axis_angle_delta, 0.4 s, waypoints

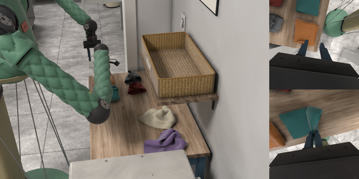R 497 148 885, 0 -16 -99, 4 -99 16, 8. L 443 413 935, 1 -37 -93, -100 -1 0, 40. Base. Camera 495 -1550 1871, 9 85 -52, 99 -12 -3

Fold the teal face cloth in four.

right position: -0.2 4.5 -1.7; rotation: -1.00 -0.05 0.01 10.0; gripper: 0.5
left position: 0.0 0.0 0.0
base: 0.0 0.0 0.0
